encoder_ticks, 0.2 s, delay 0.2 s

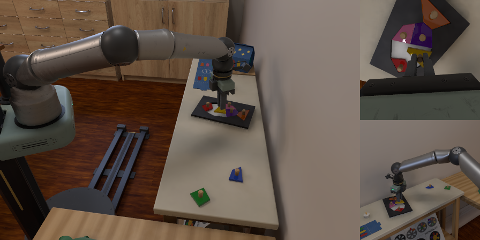R joints -136 -67 -118 73 -60 70 22, 680 -145 52, 7 -1 -100, -6 -100 1, 13. Torso joints 476. Base. Camera 233 -899 621, 28 75 -60, 94 -34 0
496,1287,709,2874,1360,2839,2304,13,476,0,0,2048

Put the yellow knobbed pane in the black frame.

495,1274,701,2877,1350,2824,2308,9,476,0,0,2048
